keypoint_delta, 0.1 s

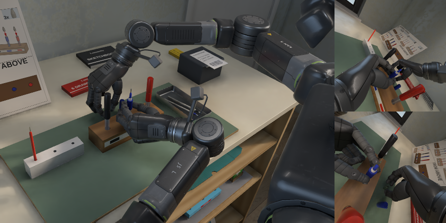R -105 534 698, 0 100 0, -78 0 -62, 17, tips 15 31 125, 24 62 126, 6 63 126, -10 41 66, -22 39 59. L -38 484 648, -47 21 86, 87 -1 49, 11, tips 15 -32 125, 24 -58 127, 7 -59 126, -10 -40 66, -21 -39 59. Base. Camera 1376, 7 60 80, 99 -12 0

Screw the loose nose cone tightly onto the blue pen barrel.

R500515499497501497504501503t499500500i500500500r500500501l500500500 L500500500490500494510500505t501487496i498505497m499504497r500500498l500500498 B500500500
